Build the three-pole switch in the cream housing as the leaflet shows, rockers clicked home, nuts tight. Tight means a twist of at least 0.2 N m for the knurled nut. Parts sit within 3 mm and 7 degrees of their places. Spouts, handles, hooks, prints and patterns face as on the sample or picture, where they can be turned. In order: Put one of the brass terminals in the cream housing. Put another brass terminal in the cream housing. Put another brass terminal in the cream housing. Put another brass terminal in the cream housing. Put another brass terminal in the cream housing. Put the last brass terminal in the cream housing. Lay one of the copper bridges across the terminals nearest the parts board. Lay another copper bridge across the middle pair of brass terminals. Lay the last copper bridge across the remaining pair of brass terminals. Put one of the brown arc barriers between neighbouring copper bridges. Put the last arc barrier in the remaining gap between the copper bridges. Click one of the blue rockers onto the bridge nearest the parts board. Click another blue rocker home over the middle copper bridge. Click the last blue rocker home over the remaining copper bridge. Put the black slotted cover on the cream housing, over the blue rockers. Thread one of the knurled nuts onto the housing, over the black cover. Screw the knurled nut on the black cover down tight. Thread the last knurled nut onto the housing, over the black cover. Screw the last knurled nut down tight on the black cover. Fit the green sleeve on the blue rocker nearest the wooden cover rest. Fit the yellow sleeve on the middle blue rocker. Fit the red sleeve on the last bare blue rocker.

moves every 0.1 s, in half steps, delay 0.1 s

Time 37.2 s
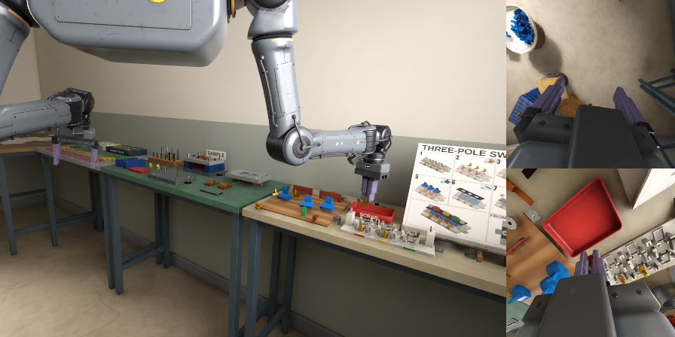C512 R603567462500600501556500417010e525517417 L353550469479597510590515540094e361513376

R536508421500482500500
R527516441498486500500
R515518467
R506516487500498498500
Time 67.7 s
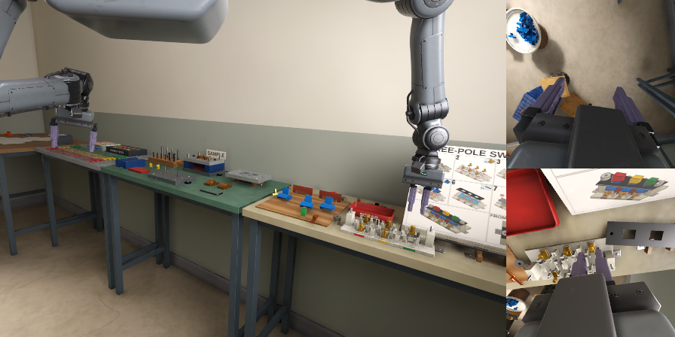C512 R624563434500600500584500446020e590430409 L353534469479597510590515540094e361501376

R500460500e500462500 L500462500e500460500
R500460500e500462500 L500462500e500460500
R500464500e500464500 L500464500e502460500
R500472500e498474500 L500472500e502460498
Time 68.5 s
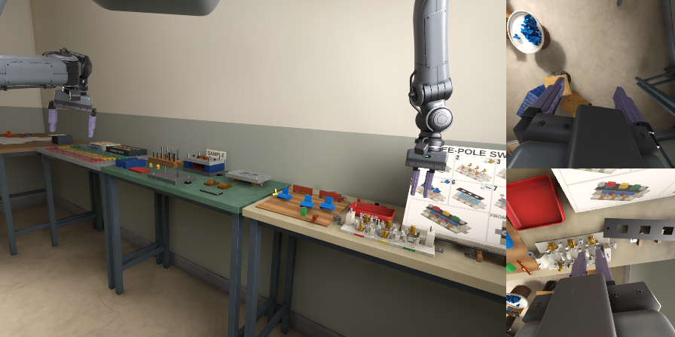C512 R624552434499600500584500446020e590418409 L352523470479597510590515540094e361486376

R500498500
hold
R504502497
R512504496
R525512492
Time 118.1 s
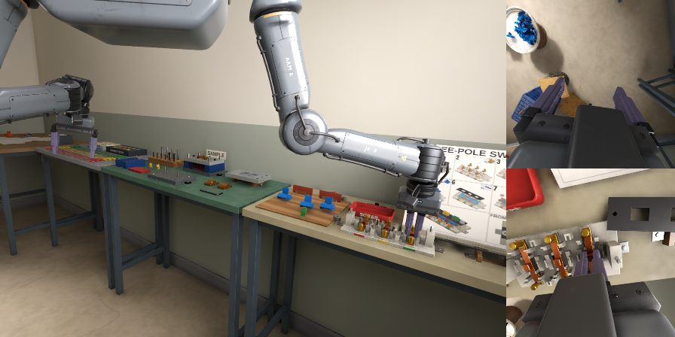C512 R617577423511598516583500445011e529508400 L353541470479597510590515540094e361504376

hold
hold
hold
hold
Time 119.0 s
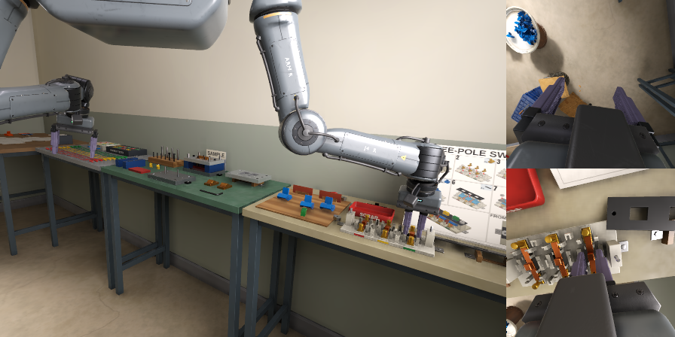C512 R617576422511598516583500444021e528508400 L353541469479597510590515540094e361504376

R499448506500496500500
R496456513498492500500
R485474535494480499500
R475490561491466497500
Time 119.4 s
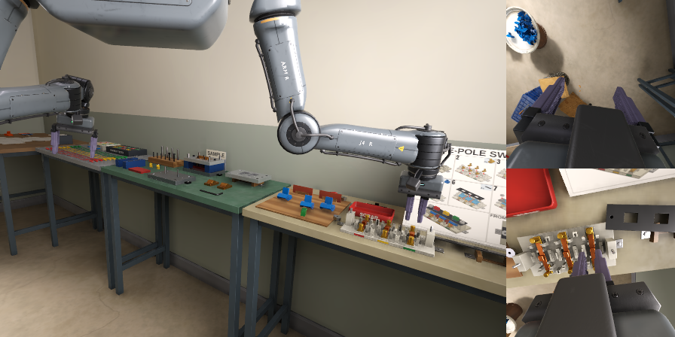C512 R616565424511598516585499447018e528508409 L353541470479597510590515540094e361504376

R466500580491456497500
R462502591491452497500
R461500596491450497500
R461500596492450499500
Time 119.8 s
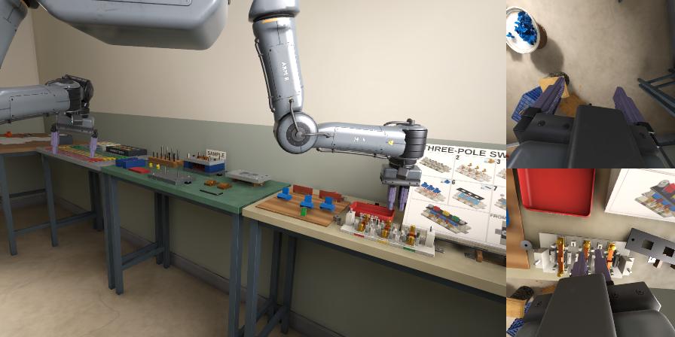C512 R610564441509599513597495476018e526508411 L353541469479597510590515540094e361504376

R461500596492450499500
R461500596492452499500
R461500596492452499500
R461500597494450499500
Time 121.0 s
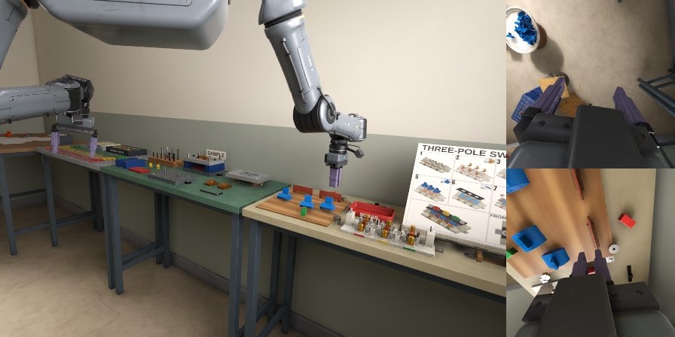C512 R584566503501600500561500579018e543497433 L353541470479597510590515540094e361504376

R495508509500494500500
R498506502500498500500
hold
hold
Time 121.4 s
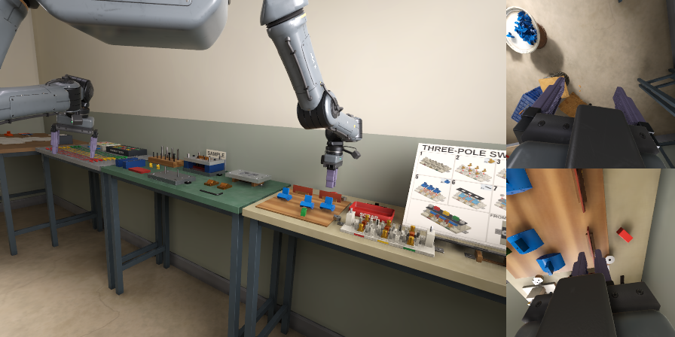C512 R583568506500600500555500584018e545495435 L352541470479597510590515540094e361504376

hold
hold
R502504500
R504510501
R504518499
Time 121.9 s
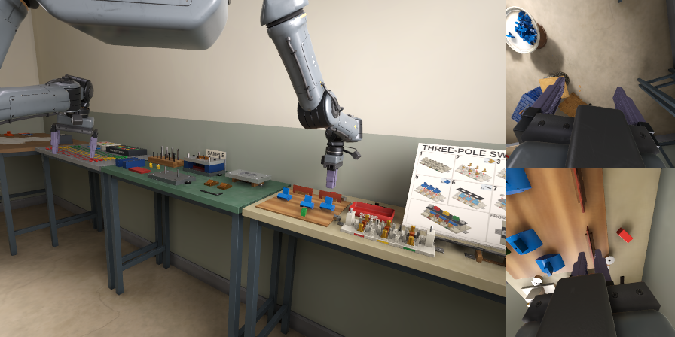C512 R583569506500600500555500583018e545495435 L352541470479597510590515540094e361504376

R502526500
R500532500
R500532500
R500522500
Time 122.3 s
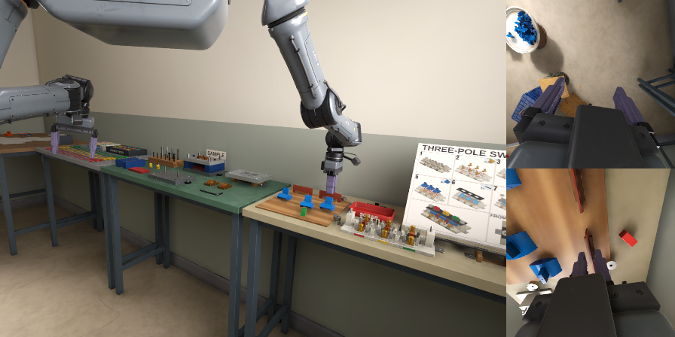C512 R583575506500600500555500583018e547494435 L353541469479597510590515540094e361504376

R500510500
hold
R500502500
R500502500500500500482
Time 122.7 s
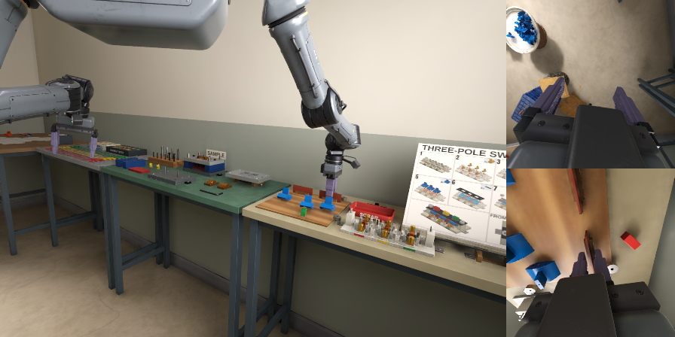C512 R583577506500600500555500583018e548493436 L353541470479597510590515540094e361504376

R500500500
hold
hold
hold
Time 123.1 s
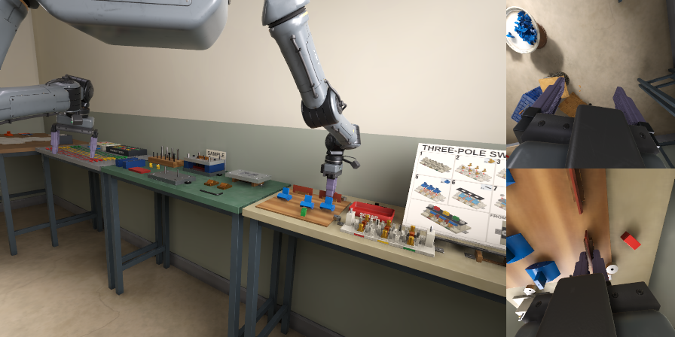C512 R583577506500600500555500583005e548493436 L353541470479597510590515540094e361504376

hold
hold
hold
R500492500
R500482500
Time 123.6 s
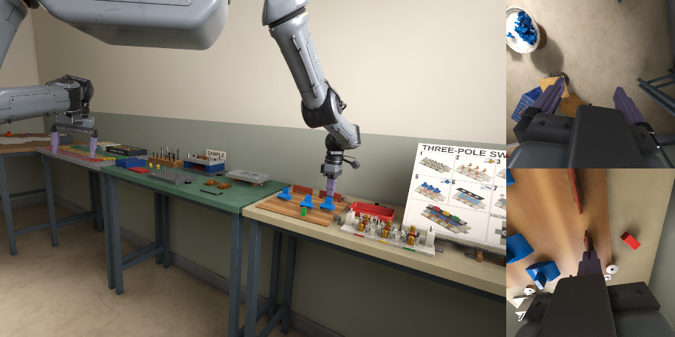C512 R583577506500600500555500583002e548493436 L353541470479597510590515540094e361504376

R501464496
R502446488
R504438465500504500500
R510440440500508502500e442534491
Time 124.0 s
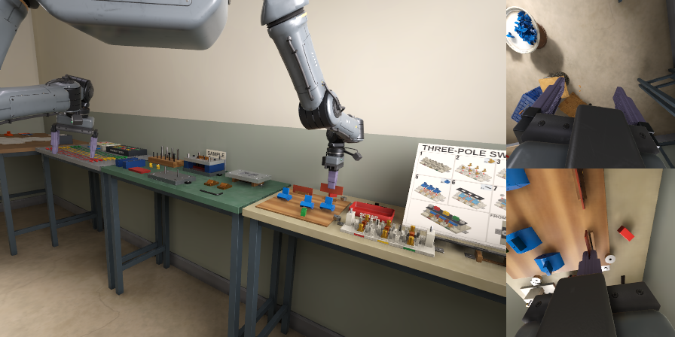C512 R584567504500600500555500583002e546495434 L353541470479597510590515540094e361504376

R517458416498516502500e420542493
R517482402498526500500e420538483
R518494396498536500500e435532474
R520500396498544500500e449522474
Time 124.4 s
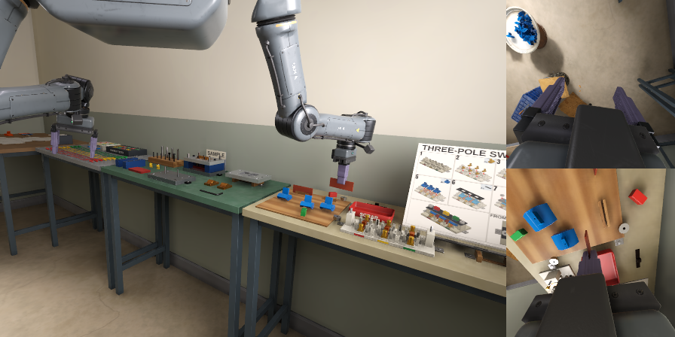C512 R587559486500600501568499573002e531503431 L352541470479597510590515540094e361504376

R520500399498552500500
R520502399498562500500
R518502400498572500500
R519502402498580500500
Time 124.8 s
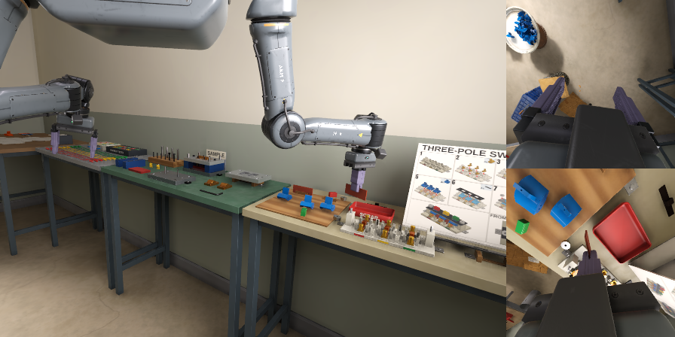C512 R592559463500600500593500537002e521507426 L352541470479597510590515540094e361504376

R519510404500588500500
R519520406500594500500
R516532422500586500500
R511540443500572500500
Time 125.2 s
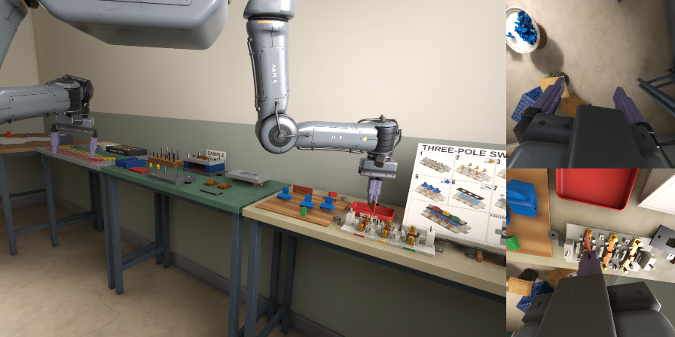C512 R596563441499600500595501470002e516509418 L352541469479597510590515540094e361504376

R505532471498542500500
R502518489498514498500
R502510500500504498500
hold
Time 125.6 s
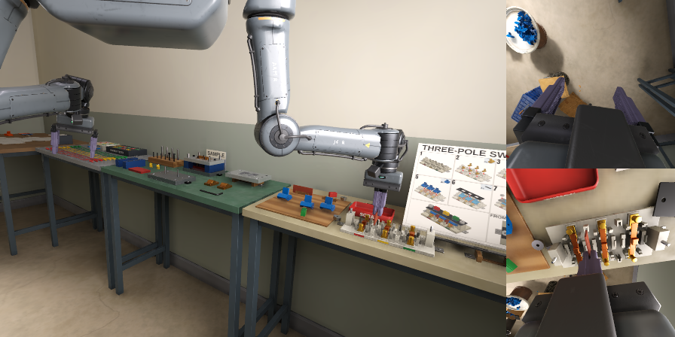C512 R597569436500600500584500445002e515510410 L353541470479597510590515540094e361504376

R498504502
hold
hold
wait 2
R498502498498500502500
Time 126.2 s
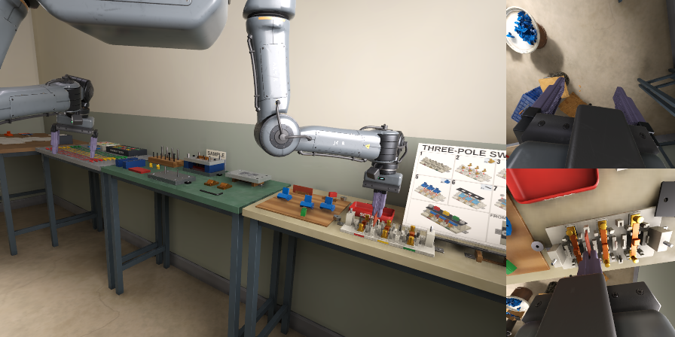C512 R597569436500600500583500445002e515510409 L353541470479597510590515540094e361504376

R494504499496500503500
R496508501496500503500
R500510498
R504506497
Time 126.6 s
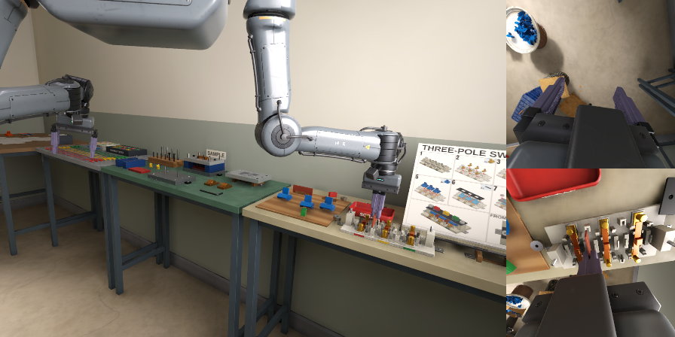C512 R596571436498600498583500445002e516510408 L352541470479597510590515540094e361504376

R504504497
R503502495
R506500497
R504500499
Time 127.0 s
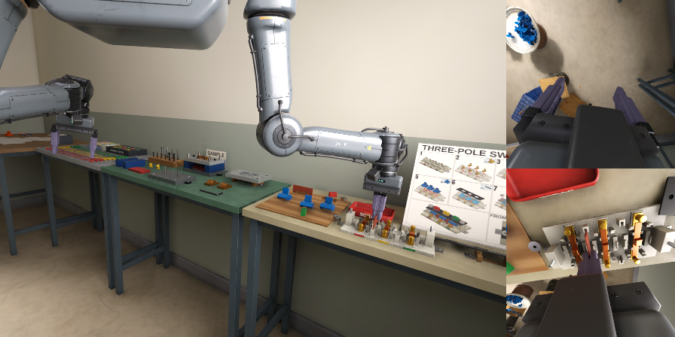C512 R597571435498600498583501445002e517510408 L352541470479597510590515540094e361504376

R501502504
R501502506
R501502508
R501502508
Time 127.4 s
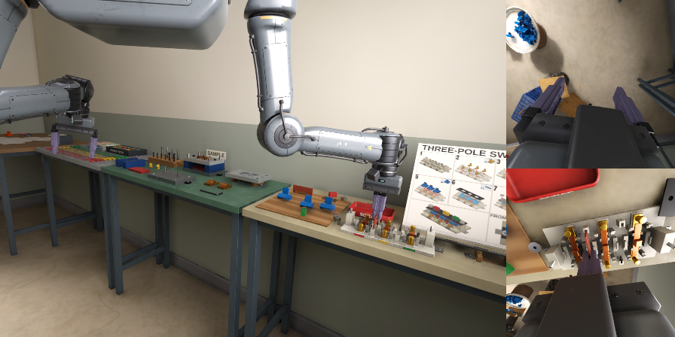C512 R597571436498600497583500445002e517510408 L353541469479597510590515540094e361504376

hold
R500500500504500497500
R499502496506500497500
hold
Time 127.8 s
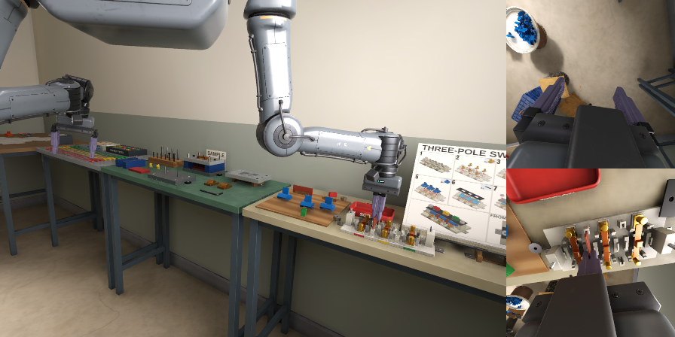C512 R597572436499600499583500445002e517510408 L353541470479597510590515540094e361504376

hold
hold
R500504500
R500508500
R500512500
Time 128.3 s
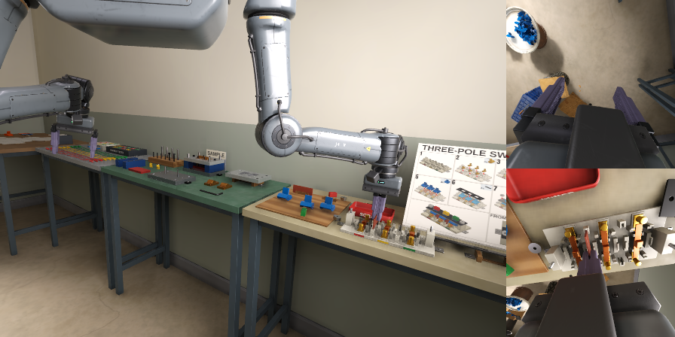C512 R597572436499600500583501445002e516510407 L352541470479597510590515540094e361504376

R500518500
R500516498
R500508498500500500510
R500504500
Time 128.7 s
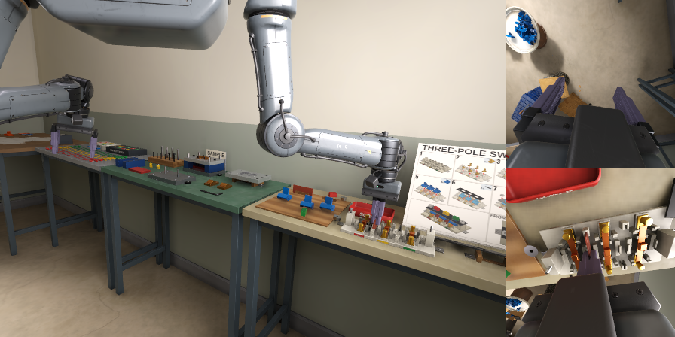C512 R597576436499600500583501445002e517510405 L353541470479597510590515540094e361504376

hold
hold
hold
hold
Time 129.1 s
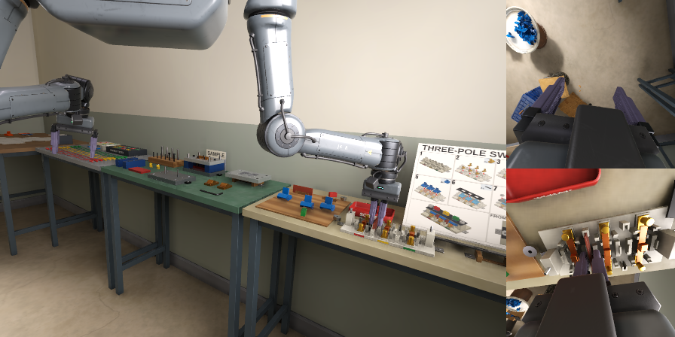C512 R597576436499600500583501445012e517510405 L353541470479597510590515540094e361504376

hold
R500492500
R500482500500500500506
R499464504500498500500
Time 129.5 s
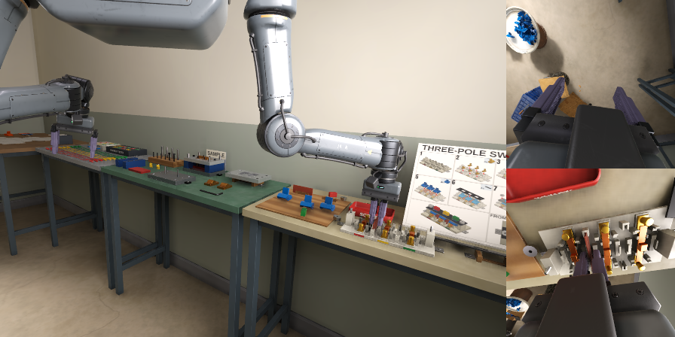C512 R597575436499600500583501445012e517510406 L353541469479597510590515540094e361504376

R494450513500492500500
R482456539500478500500
R472470563500466500500
R462486581500456500500
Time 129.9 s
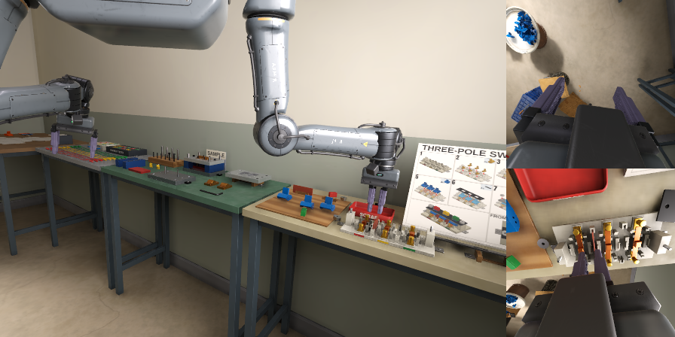C512 R595566440499600500588501452018e514510412 L353541469479597510590515540094e361504376

R457496594500452500500
R455500598500450500500
R455500598500450500500e512496526
R455500598500450500500
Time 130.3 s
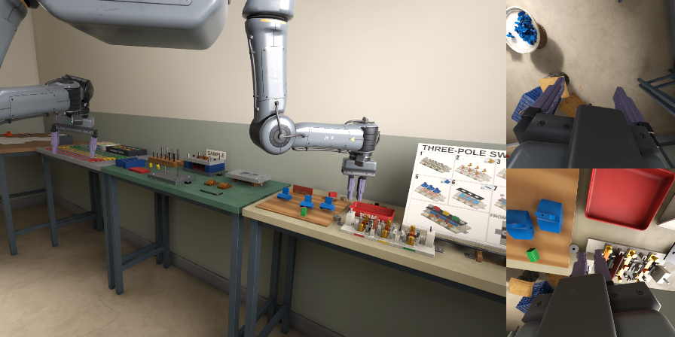C512 R586564460500600499599500486018e514510416 L352541470479597510590515540094e361504376

R457500600502450502500
R455500598502450502500
R455500598500452500500
R455500598500452500500
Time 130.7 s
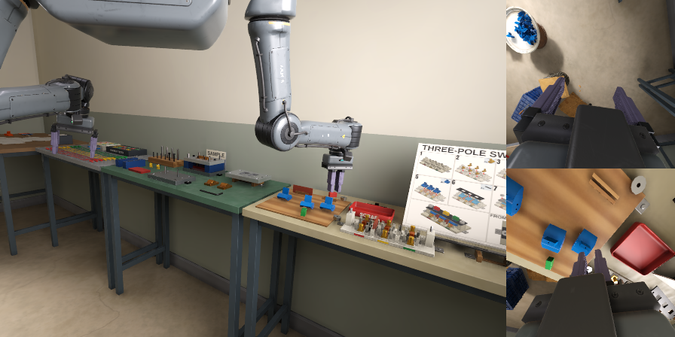C512 R576564482500600500597500525018e518508423 L352541470479597510590515540094e361504376

R455498600502450500500
R455500600502450500500
R455502598500450502500
R460506592500454502500
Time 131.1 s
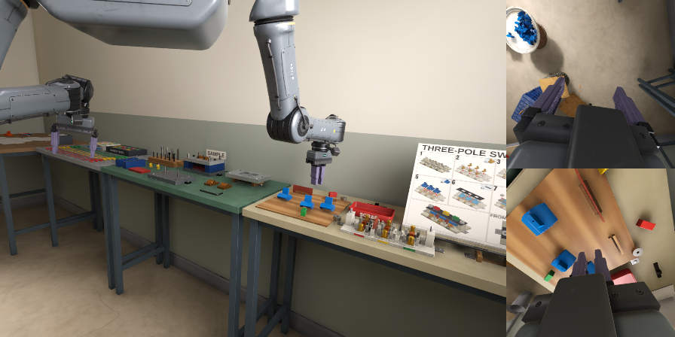C512 R566565504500600500580500560018e526504432 L352541469479597510590515540094e361504376

R464512579502458500500
R476512553502470500500
R488510526502484500500
R496508511
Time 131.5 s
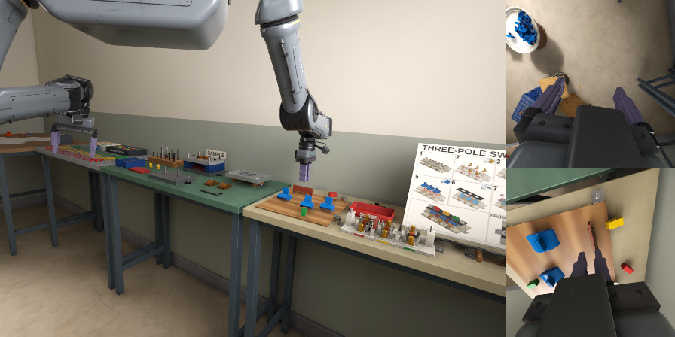C512 R558567521500600499558500582018e534497443 L352541470479597510590515540094e361504376

R498506502500498502500
hold
hold
R500502500
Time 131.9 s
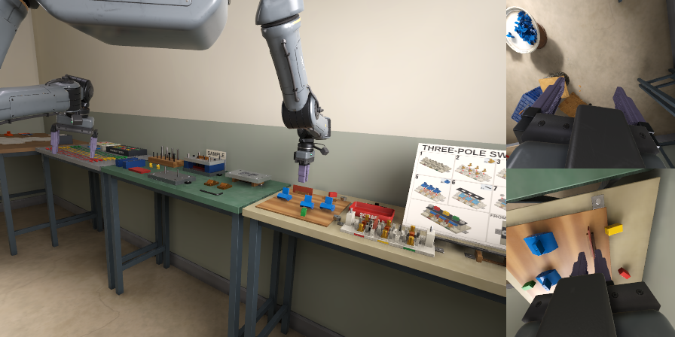C512 R558568523500600500555500584018e535496444 L353541470479597510590515540094e361504376

hold
hold
hold
R502502500
R504508501
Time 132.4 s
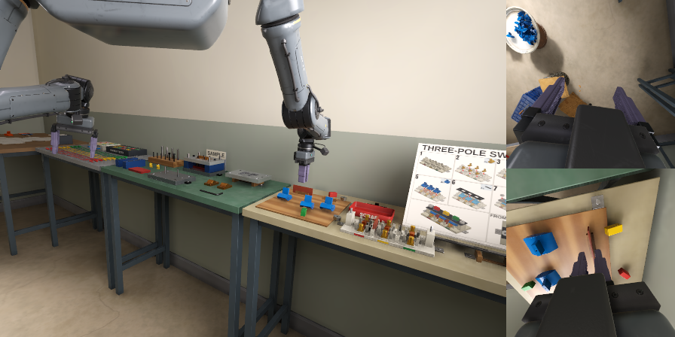C512 R558568523500600500555500583018e535496444 L353541470479597510590515540094e361504376

R502518502
R500526502
R500532500
R500530500
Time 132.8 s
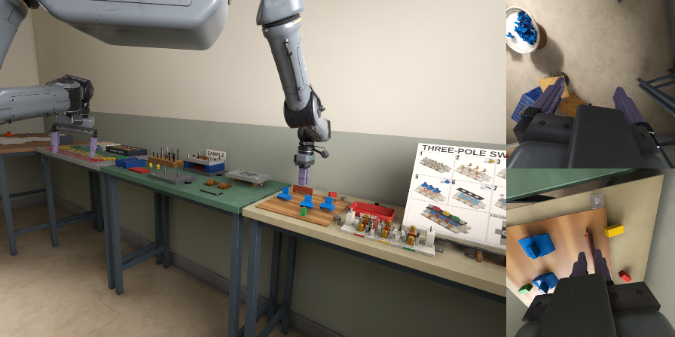C512 R558572523500600500555500583018e536495444 L353541470479597510590515540094e361504376

R500520500
R500510502
R500504502
hold
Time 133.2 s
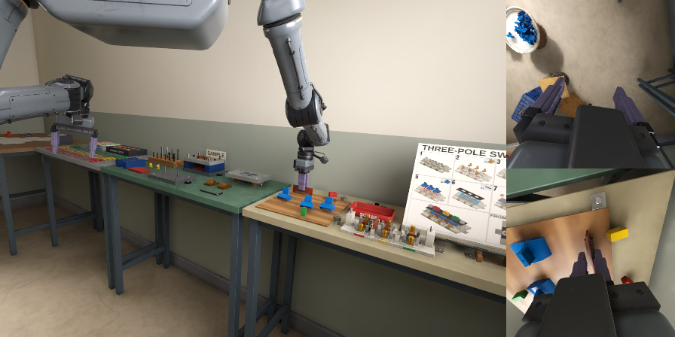C512 R558577523500600500555500583018e537494445 L353541469479597510590515540094e361504376

hold
R500500498500500500482
hold
hold
hold
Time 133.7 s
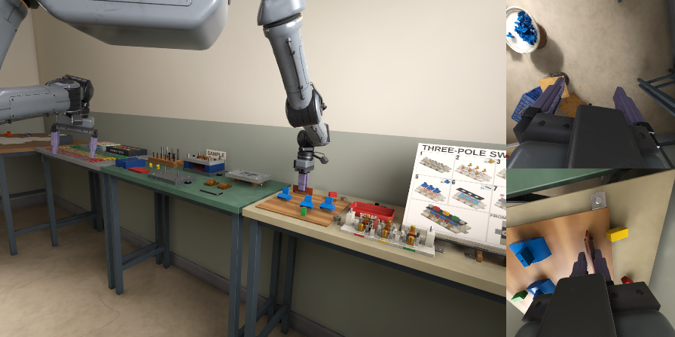C512 R558577523500600500555500583018e537494445 L353541469479597510590515540094e361504376

hold
hold
hold
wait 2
R498494500
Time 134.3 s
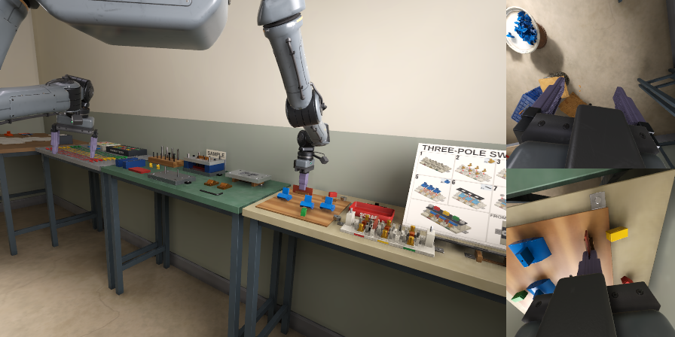C512 R558577523500600500555500583002e537494445 L353541470479597510590515540094e361504376

R498484500
R500466498
R501448496500502500500
R511438480500512500500
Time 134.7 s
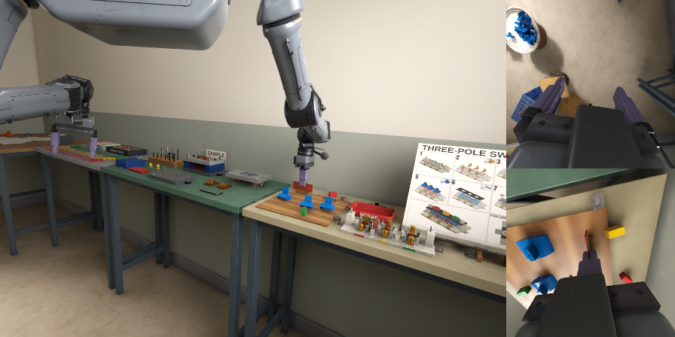C512 R558571523500600500555500583002e537495444 L353541470479597510590515540094e361504376

R522438460500522500500
R534456436498532500500
R543476418498538500500
R550492409498542500500
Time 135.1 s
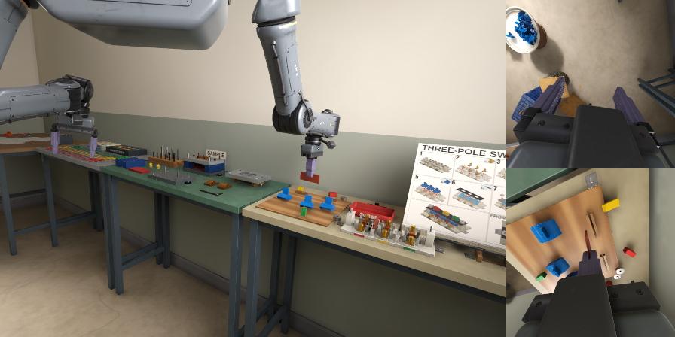C512 R564559512500600501570500571002e529500440 L352541470479597510590515540094e361504376

R551500405498542500500
R550500407500542500500
R550500409500542500500
R550502409498542500500
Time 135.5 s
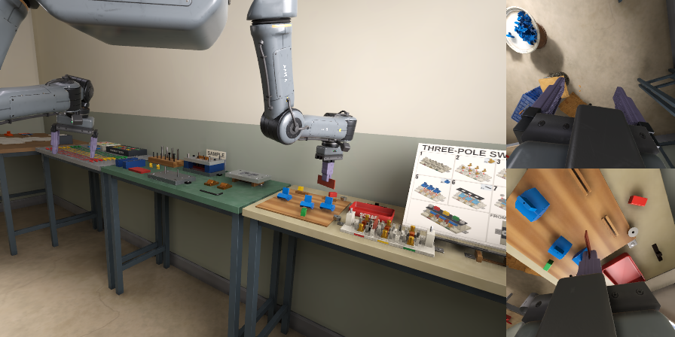C512 R575559492500600501589500545002e521505432 L353541470479597510590515540094e361504376

R550500409498542498500
R550500409500542498500
R550500409500542500500
R550500409500542500500
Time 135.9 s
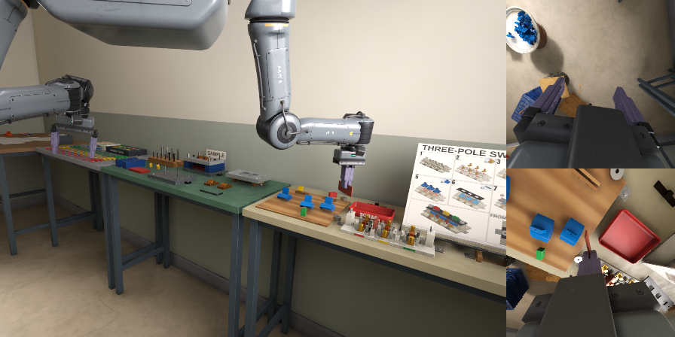C512 R587559471500600501599500514002e518507426 L352541469479597510590515540094e361504376

R548500411500540500500
R548500409500540500500
R550500409498542500500
R550500409498542500500
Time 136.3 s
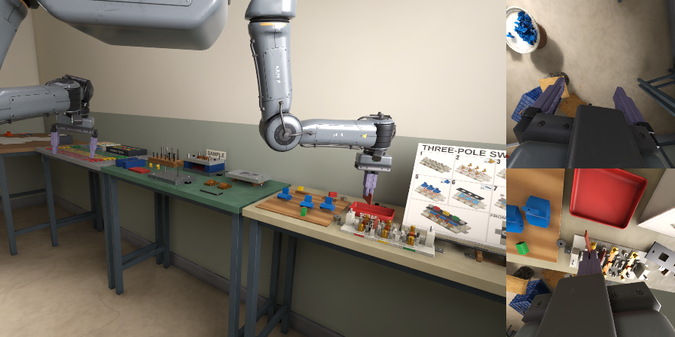C512 R598559450500600501598500481002e519508422 L352541470479597510590515540094e361504376

R550500411500540498500
R544510420500538498500
R537522431500534500500
R525534455500524500500
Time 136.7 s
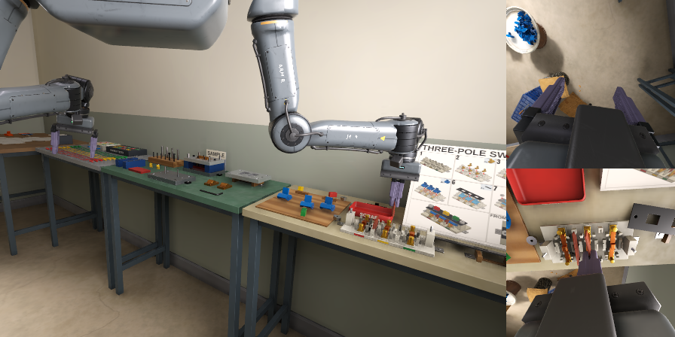C512 R608561432500600501588500453002e524508416 L353541469479597510590515540094e362504376

R513538478500512500500
R503530493
R500518500
R500510502500500498500
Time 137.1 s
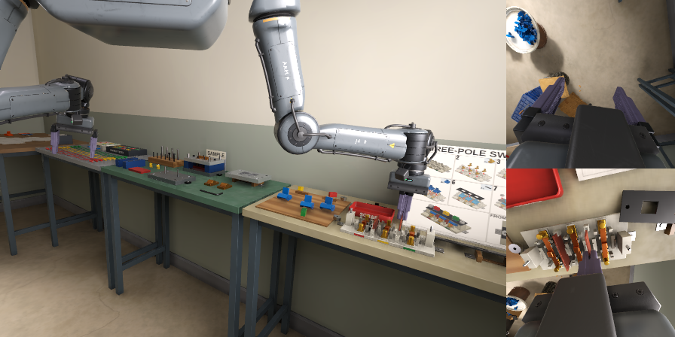C512 R611568427500600501584501445002e527508409 L352541469479597510590515540094e361504376

R500506500
hold
R498502500
hold
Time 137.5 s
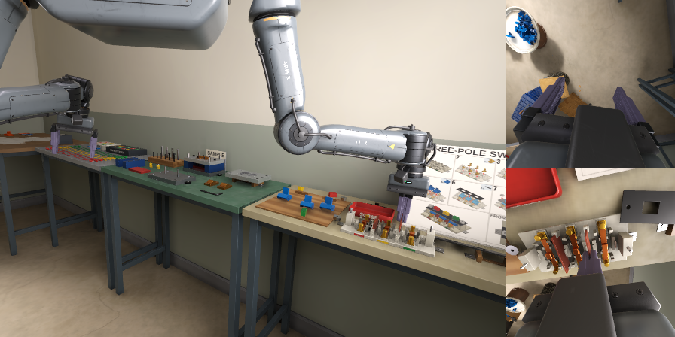C512 R611569427500600501584500445002e527508408 L353541470479597510590515540094e361504376

hold
hold
R496502501496500503500
R494506501495502505500
R496508501
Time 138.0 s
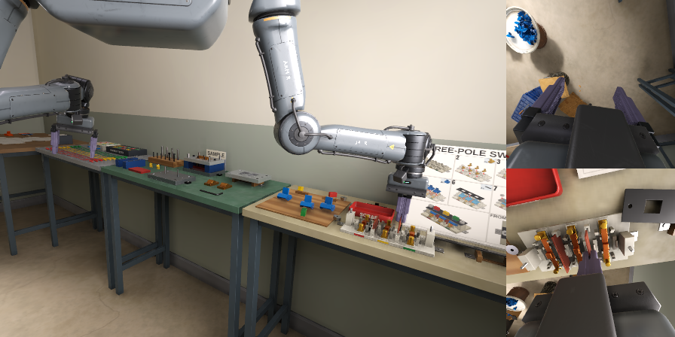C512 R610569427499600499584500445002e527508407 L352541470479597510590515540094e361504376

R500510500
R502506498
R504504497
R506504497
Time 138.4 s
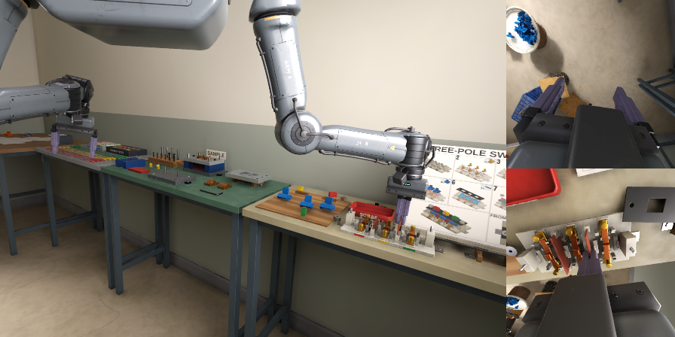C512 R610571427499600499583500445002e527508407 L353541470479597510590515540094e361504376

R505502495
R502500500
R501502504
R499502506
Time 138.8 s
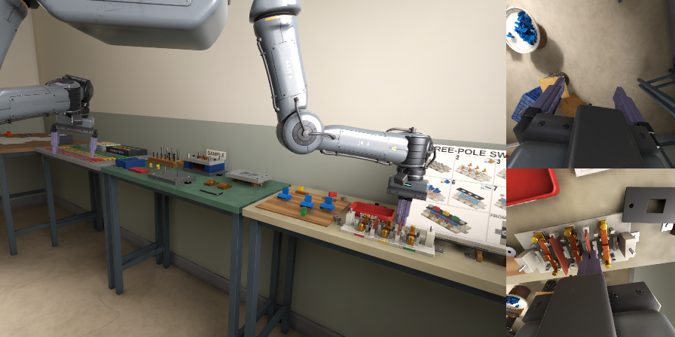C512 R610571427498600498583501445002e528508407 L352541470479597510590515540094e361504376

R499502508
hold
R501500506
R500502502504500497500
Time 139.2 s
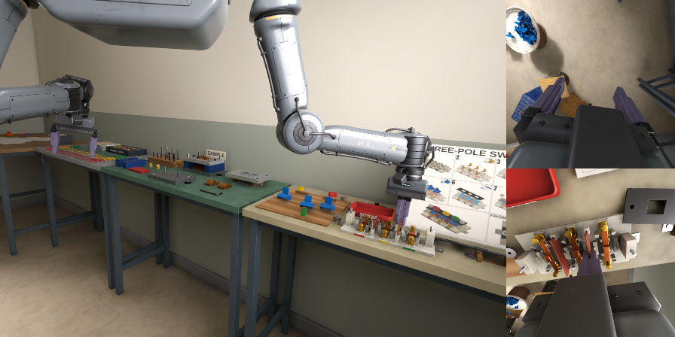C512 R610571427498600498583500445002e528508406 L353541469479597510590515540094e361504376

R500502498
R499502496
R500500498502500500500
hold
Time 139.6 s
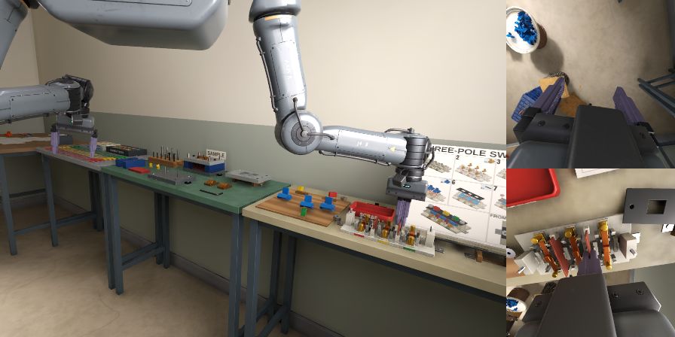C512 R610572427500600499583500445002e527508406 L352541470479597510590515540094e361504376

hold
R500504500
R500508500
R500514500
